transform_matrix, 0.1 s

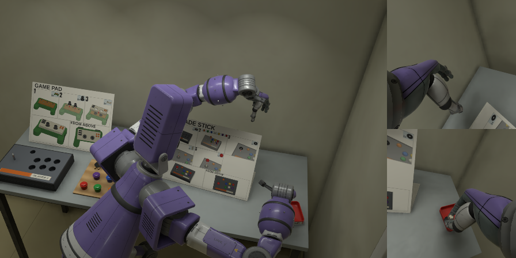R 549 -255 124, -5 21 -98, 98 22 -1, 1, tips 16 34 124, 16 55 125, 7 45 63, -10 43 56. L 681 46 325, 2 0 -100, -97 -26 -2, 74, tips 15 -2 124, 24 -91 126, 6 -91 125, -10 -40 66. Base. Camera -384 -933 1400, 46 62 -64, 82 -57 4
right matrix: -0.210 0.976 -0.052 0.549 0.953 0.217 0.210 -0.255 0.216 -0.005 -0.976 0.124; gripper: 0.001; thumb: 0.016 0.034 0.124; index: 0.016 0.055 0.125; middle: 0.007 0.045 0.063; ring: -0.010 0.043 0.056
left matrix: 0.257 -0.966 0.022 0.681 -0.966 -0.257 0.000 0.046 0.006 -0.021 -1.000 0.325; gripper: 0.074; thumb: 0.015 -0.002 0.124; index: 0.024 -0.091 0.126; middle: 0.006 -0.091 0.125; ring: -0.010 -0.040 0.066
base: 0.000 0.000 0.000

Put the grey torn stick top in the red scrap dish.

right matrix: -0.157 0.987 -0.034 0.584 0.965 0.161 0.209 -0.259 0.211 0.000 -0.977 0.104; gripper: 0.000; thumb: 0.017 0.047 0.120; index: 0.018 0.043 0.120; ring: -0.010 0.042 0.056
left matrix: 0.257 -0.966 0.021 0.681 -0.966 -0.257 -0.001 0.046 0.006 -0.020 -1.000 0.325; ring: -0.010 -0.040 0.065
